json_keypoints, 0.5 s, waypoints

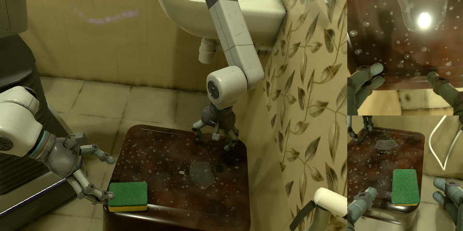R 607 128 596, 47 58 -66, 81 -58 7, 90, tips 0 -54 146, 12 53 147, -12 53 147. L 640 467 523, -6 12 -99, -82 -57 -2, 70, tips 0 44 146, 12 -43 147, -12 -43 147. Camera 985 -40 1182, -52 50 -69, 65 76 7
{"right": {"points": [550.3, 58.8, 675.5, 562.6, 160.4, 592.2, 651.7, 96.4, 599.8], "thumb": [0.0, -54.4, 146.0], "index": [11.5, 52.7, 146.8], "middle": [-11.5, 52.7, 146.8]}, "left": {"points": [647.5, 453.5, 642.4, 603.6, 441.7, 522.7, 676.9, 493.1, 524.2], "thumb": [0.0, 44.0, 145.6], "index": [11.5, -42.6, 146.7], "middle": [-11.5, -42.6, 146.7]}}

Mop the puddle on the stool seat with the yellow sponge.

{"right": {"points": [550.4, 58.8, 674.8, 562.3, 160.6, 591.5, 651.9, 96.3, 599.0], "thumb": [0.0, -54.6, 146.0], "index": [11.5, 52.6, 146.7], "middle": [-11.5, 52.6, 146.7]}, "left": {"points": [647.7, 453.1, 630.9, 603.6, 441.2, 511.2, 677.3, 492.8, 512.7], "index": [11.5, -43.4, 146.7], "middle": [-11.5, -43.4, 146.7]}}
